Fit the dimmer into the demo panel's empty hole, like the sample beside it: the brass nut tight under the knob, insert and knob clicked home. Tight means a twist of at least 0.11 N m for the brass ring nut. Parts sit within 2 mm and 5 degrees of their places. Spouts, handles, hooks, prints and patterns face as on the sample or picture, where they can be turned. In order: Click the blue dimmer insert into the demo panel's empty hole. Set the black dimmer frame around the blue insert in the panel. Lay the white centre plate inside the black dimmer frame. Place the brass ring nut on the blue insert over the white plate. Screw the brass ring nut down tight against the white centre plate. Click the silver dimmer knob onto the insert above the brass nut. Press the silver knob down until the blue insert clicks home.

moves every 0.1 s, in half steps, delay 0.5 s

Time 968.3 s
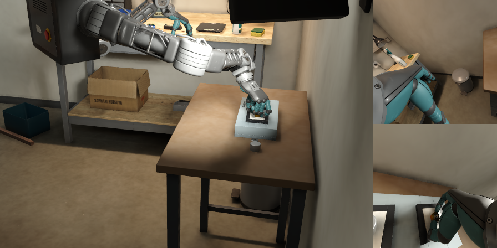C526 R568675632499600500577500436016t518526606i519568608m507545563r490543556e505602572 L493644788499600500419499442096t515512623i521394624m504394625r487393622e398644761

R502500498502418502500i499500500
R502500500502426502500r500499502
R502500500502432500500m500500501
R504500499502444500500r500500501
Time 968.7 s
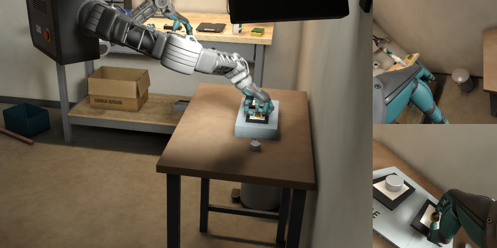C526 R568675632499600499600501505016t517526607i518569608m506544569r490541562e496596559 L493644787499600500419499442096t515512623i521394624m504394625r487393622e398644761

R502500500500466500500m500500501r500500501
R502500502500486500500
Rm500500501
hold
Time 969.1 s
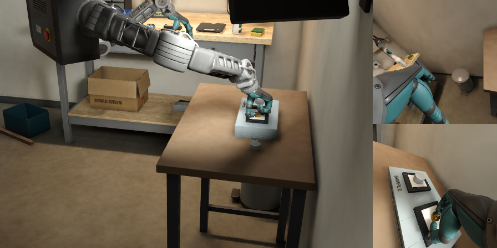C526 R569675632499600499583501556016t517526607i517569608m506544573r490540565e493593556 L493644788499600500419499442096t515512623i521394624m504394625r487393622e398644761

Rt501505500i501495500
hold
Ri500495500
Rt500498500i500495500
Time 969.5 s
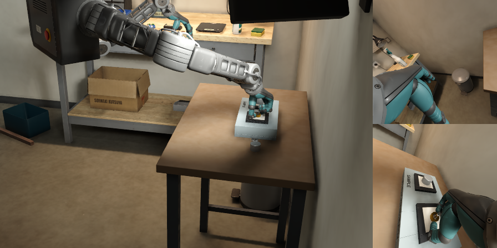C526 R569675632500600500574500568016t517526607i517569608m506544574r490540566e493593556 L492644788499600500419499442096t515512623i521394624m504394625r487393622e398644761

Rt500502498i501495498
Rt501511494i503488493m500500497r500501498
Rt501517492i503484490r500500497
Rt501513494i502487492m500500497
R498500498500506500500t502513494m500500497r500500497
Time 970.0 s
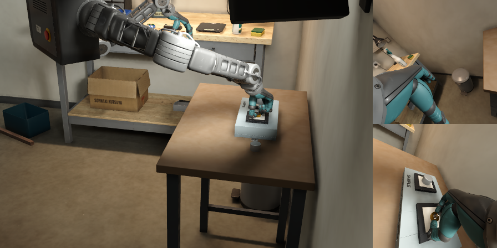C526 R569675632500600500574500568010t518529607i517564608m506544574r490540566e493593556 L493644787499600500419499442096t515512623i521394624m504394625r487393622e398644761

R498500498500526500500i503486492m500500497r500500497
R498500498500548500500m500500497
R496502499500562500500t503515493i503484491m500500497r500500497
R496500501500568498500t503517491i503482489m500500497
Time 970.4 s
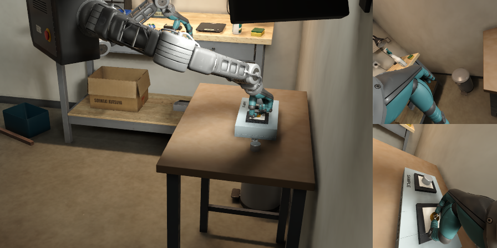C526 R569675632500600500574500568008t516530606i518563608m507544571r490540563e493594556 L493644788499600500419499442096t515512623i521394624m504394625r487393622e398644761

R496500501500566498500t503518490i504482488m500500497r500501497
R496500501500562498500m500500497
R496500503500560498500t504520489i502478487m500501498e520506521
R498500502500558498500r500501499
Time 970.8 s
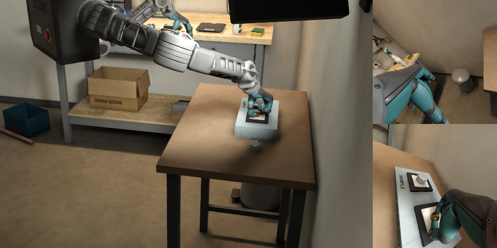C526 R569675631499600500589501545008t517531606i518563608m507544567r490540560e493594556 L493644788499600500419499442096t515512623i521394624m504394625r487393622e398644761

R498500502500558500500
R496502503500558500500
R496502503500560500500m500501499r499501499
R496502503500560500500
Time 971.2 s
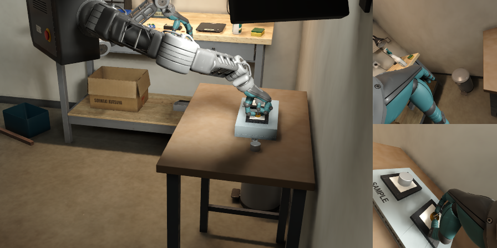C526 R568675631500600500600500502008t516531606i519563608m507544564r490541557e496596559 L493644788499600500419499442096t515512623i521394624m504394625r487393622e398644761

R498502502500560500500
R498502502500558500500
R498502502500558500500
R498502502500558500500
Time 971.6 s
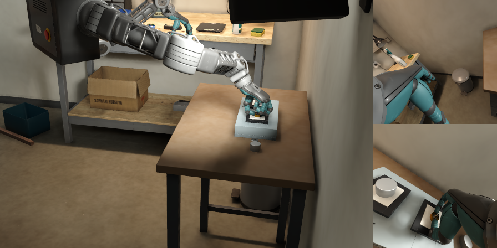C526 R568675631500600500593500463008t516531606i519563609m507545563r490542556e501599566 L493644787499600500419499442096t515512623i521394624m504394625r487393622e398644761

R498502502498548500500t506521488i503479486
R498504502498532500500
R498504502500522500500
R496502501500520500500e509498517
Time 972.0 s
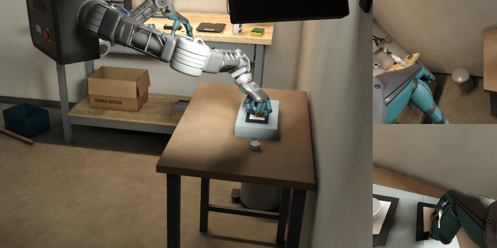C526 R568675632500600500570501429008t515531607i519563609m507546562r489543555e505603574 L493644787499600500419499442096t515512623i521394624m504394625r487393622e398644761

R498500500500496500500e500498498
Rt508521488
hold
hold
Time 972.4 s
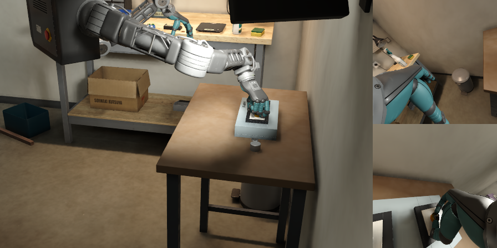C526 R568675632500600500550500413008t513531606i518563609m507546562r489543555e507606580 L493644787499600500419499442096t515512623i521394624m504394625r487393622e398644761

hold
Rt505514493i502485492
Rt501503499i500496499
Rt500498500i500501500
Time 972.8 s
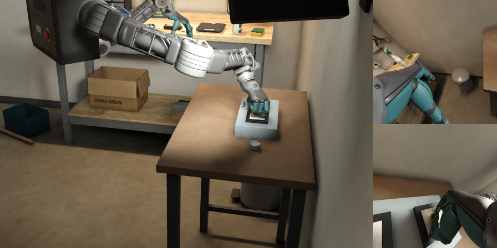C526 R568675632500600500552500414008t515531607i518563609m507546562r489543555e507605579 L492644787499600500419499442096t515512623i521394624m504394625r487393622e398644761

R500498500t500496500i500504500
R500488500t500493500i500508500m500500501r500500501
R500476498t500485501i499516498m500499505r500499505
R498458490t500489501i499511498m500499506r500499506
R497450478500498500500t501494500i499506499m500500506r501499505
R493460455m500500506r501499505
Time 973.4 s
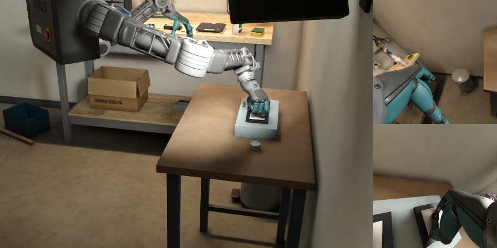C526 R568675632500600500552500414010t515530607i517564609m507546562r489543555e507605579 L493644787499600500419499442096t515512623i521394624m504394625r487393622e398644761

R489484431498496500500m500499505r500499504
R486510413500494500500m500499504r500499504
R483530405500494500500
R483542404500494502500
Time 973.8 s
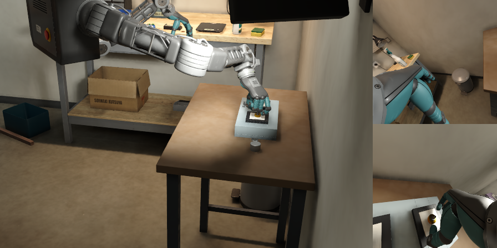C526 R568669631500600500552500414030t515516608i517578607m507544568r489542560e507603576 L492644788499600500419499442096t515512623i521394624m504394625r487393622e398644761

R484548409500494502500
R485550419500496500500
R487546431
R491536453500498500500
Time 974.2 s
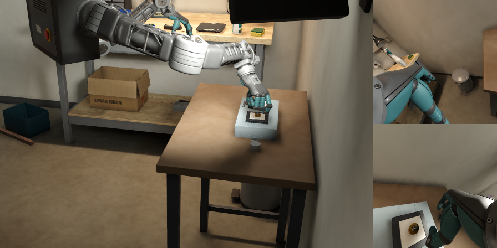C526 R565667617500600500555500416029t516516607i516578608m507544574r490541566e499598564 L493644788499600500419499442096t515512623i521394624m504394625r487393622e398644761

R496526474
R498514490
hold
hold
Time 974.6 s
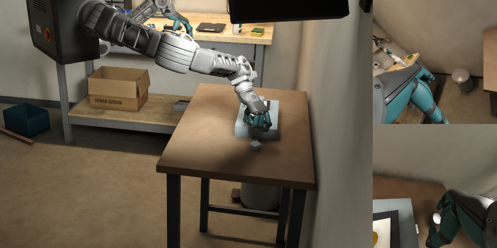C526 R562677599500600500557500418029t516516607i516578608m507544574r490540566e493594555 L493644787499600500419499442096t515512623i521394624m504394625r487393622e398644761

hold
R502508498
R501518496502500500500
R501526496
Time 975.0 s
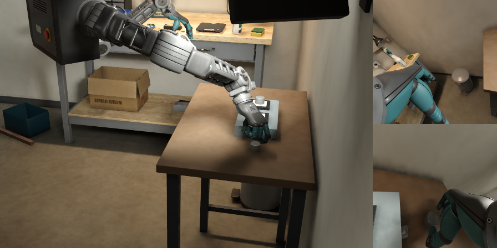C526 R562681594500600500558500419029t516516607i516578608m507544574r490540566e492594554 L493644788499600500419499442096t515512623i521394624m504394625r487393622e398644761

R499526496
R500520498
R500514500
R500508502
hold
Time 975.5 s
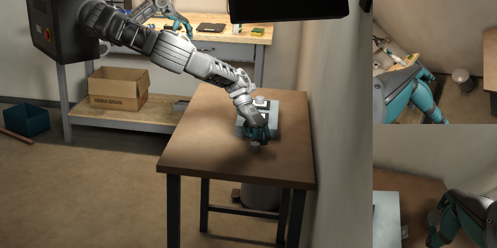C526 R562684593500600501558501419029t516516607i516578608m507544574r490540566e492594555 L493644788499600500419499442096t515512623i521394624m504394625r487393622e398644761

hold
hold
Rt501506499i500495500
hold
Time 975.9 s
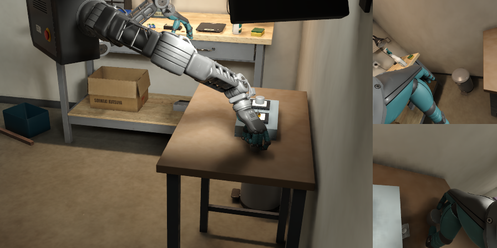C526 R562688593500600501558501419029t516516607i516578608m507544574r490540566e492596555 L493644788499600500419499442096t515512623i521394624m504394625r487393622e398644761

Ri501495500
Ri500495500
Rt500501500i501495500
Rt500499500i501495500
Ri500499499
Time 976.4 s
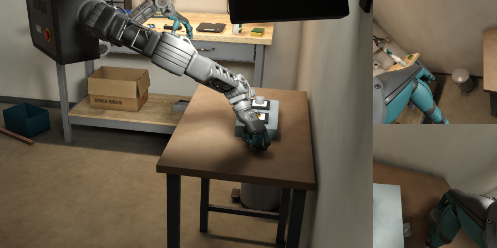C526 R562688593500600501558501419024t517520606i516574608m507544574r490540566e492596555 L493644788499600500419499442096t515512623i521394624m504394625r487393622e398644761

Rt500504499i500495498m500500498r500500498
Rt500510497i501492496m500500497r500500497
Rt501511497i502491496m500500497
R500494500t501512496i502489496m500500497r500500497
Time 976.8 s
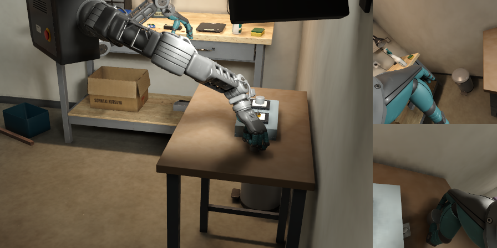C526 R562688593500600501558501419020t517522606i517569608m507544574r490540566e492596555 L493644787499600500419499442096t515512623i521394624m504394625r487393622e398644761

R501482504m500500497r500500497
R503462518m500500497
R508444539t502511496m500500497r500500497
R512434565
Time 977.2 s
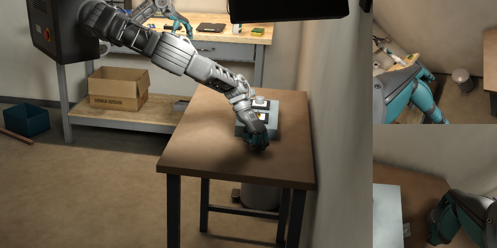C526 R562688593500600501558501419018t516523606i517568607m507544571r490540564e492596555 L493644788499600500419499442096t515512623i521394624m504394625r487393622e398644761

R513436585i502488495m500500497r500501497
R516442599
R517450605m500500497r500501498e546518558
R518462602
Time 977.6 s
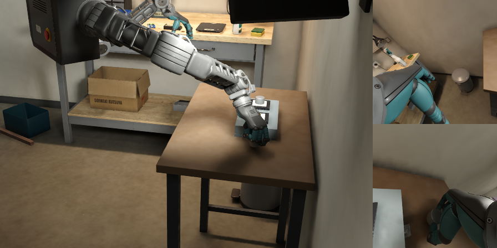C526 R562681597500600501558501418017t516524606i517568607m507544568r490540560e493595555 L492644787499600500419499442096t515512623i521394624m504394625r487393622e398644761

R518476598
R512494577m500501499r500501499
R506510550
R503514520
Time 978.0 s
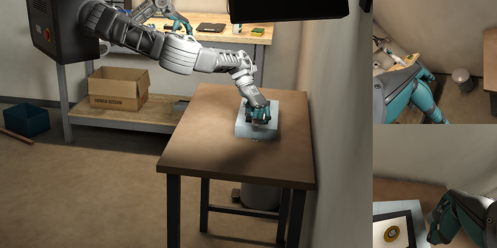C526 R565669615500600501558501419017t516524607i518568607m507544564r490542557e499598564 L492644787499600500419499442096t515512623i521394624m504394625r487393622e398644761

R501510506
hold
hold
hold
